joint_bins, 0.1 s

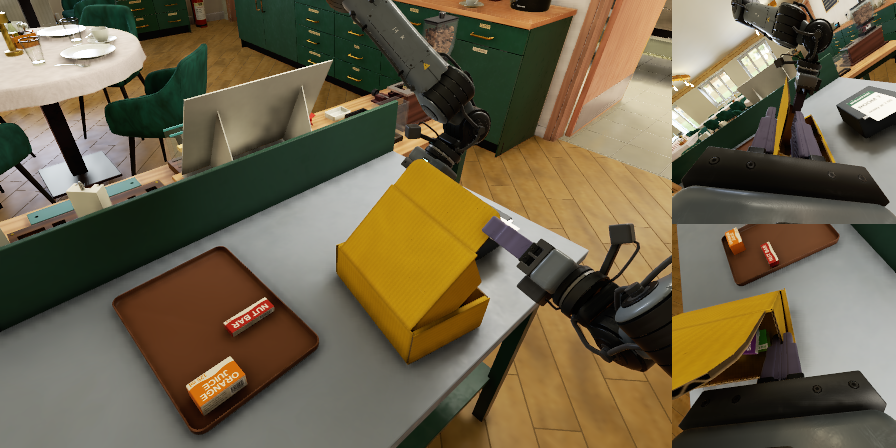R joints 50 1 -130 89 -37 -83 -11, 300 6 132, 70 0 -72, -2 -100 -2, 2. L joints 16 47 -56 61 -71 66 110, 287 230 231, 0 -100 0, -73 0 -68, 24. Torso joints 774. Base. Camera 735 526 628, -38 -68 -63, -87 49 0

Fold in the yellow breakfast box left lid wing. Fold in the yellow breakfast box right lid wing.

128 128 128 128 128 128 128 12 126 127 131 130 129 125 130 65 128 128 128 128
